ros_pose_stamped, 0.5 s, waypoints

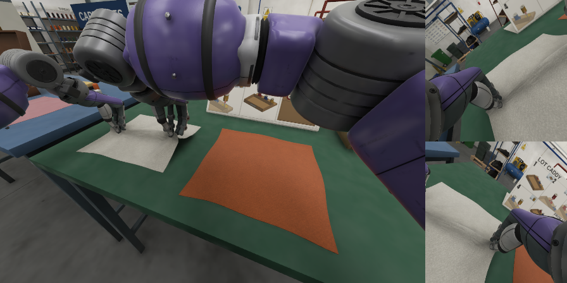R 559 146 55, 0 0 -100, 95 -30 0, 0, tips 15 37 125, 21 50 126, 4 52 126, -12 47 121. L 618 351 17, -1 0 -100, -95 30 0, 0, tips 14 -38 126, 20 -52 126, 3 -49 126, -13 -47 122. Base. Camera 235 7 269, 80 6 -60, 8 -100 0
right_pose: {position: {x: 0.5593, y: 0.1456, z: 0.0553}, orientation: {x: 0.806, y: 0.591, z: 0.001, w: 0.000}}
right_gripper: {position: 0.0000}
right_thumb: {thumb_x: 0.0147, thumb_y: 0.0374, thumb_z: 0.1252}
right_index: {index_x: 0.0206, index_y: 0.0504, index_z: 0.1256}
right_middle: {middle_x: 0.0037, middle_y: 0.0519, middle_z: 0.1258}
right_ring: {ring_x: -0.0125, ring_y: 0.0470, ring_z: 0.1212}
left_pose: {position: {x: 0.6184, y: 0.3505, z: 0.0170}, orientation: {x: 0.591, y: -0.807, z: -0.001, w: 0.003}}
left_gripper: {position: 0.0000}
left_thumb: {thumb_x: 0.0142, thumb_y: -0.0380, thumb_z: 0.1258}
left_index: {index_x: 0.0199, index_y: -0.0516, index_z: 0.1259}
left_middle: {middle_x: 0.0026, middle_y: -0.0491, middle_z: 0.1263}
left_ring: {ring_x: -0.0129, ring_y: -0.0466, ring_z: 0.1217}
base: {forward: 0.0000, left: 0.0000, turn_left: 0.000}

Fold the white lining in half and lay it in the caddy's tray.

right_pose: {position: {x: 0.5595, y: 0.1456, z: 0.0552}, orientation: {x: 0.806, y: 0.591, z: 0.001, w: 0.000}}
right_thumb: {thumb_x: 0.0170, thumb_y: 0.0591, thumb_z: 0.1173}
right_index: {index_x: 0.0196, index_y: 0.0379, index_z: 0.1208}
right_middle: {middle_x: 0.0043, middle_y: 0.0454, middle_z: 0.1224}
right_ring: {ring_x: -0.0125, ring_y: 0.0472, ring_z: 0.1216}
left_pose: {position: {x: 0.6182, y: 0.3509, z: 0.0467}, orientation: {x: 0.591, y: -0.807, z: -0.001, w: 0.003}}
left_thumb: {thumb_x: 0.0170, thumb_y: -0.0616, thumb_z: 0.1169}
left_index: {index_x: 0.0195, index_y: -0.0384, index_z: 0.1210}
left_middle: {middle_x: 0.0041, middle_y: -0.0423, middle_z: 0.1229}
left_ring: {ring_x: -0.0128, ring_y: -0.0465, ring_z: 0.1217}
base: {forward: 0.0000, left: -0.0001, turn_left: 0.000}
